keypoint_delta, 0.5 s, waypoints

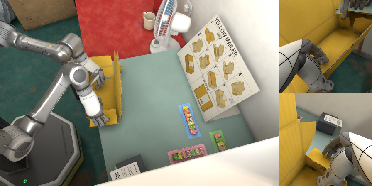R -120 951 390, 24 96 13, 27 6 -96, 61, tips 11 6 133, 25 83 136, 7 84 135, -11 84 131. L -206 1019 572, -17 96 -23, -96 -11 25, 52, tips 12 -13 134, 25 -81 135, 7 -82 135, -11 -84 130. Base. Camera 1823, 3 89 46, 100 -4 0

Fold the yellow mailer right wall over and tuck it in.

R495505507514495499495502517t502512501i500500500m500500500r500500500 L509514509531495472430486497t504466494i499519497m499512498r500510501 B500500500
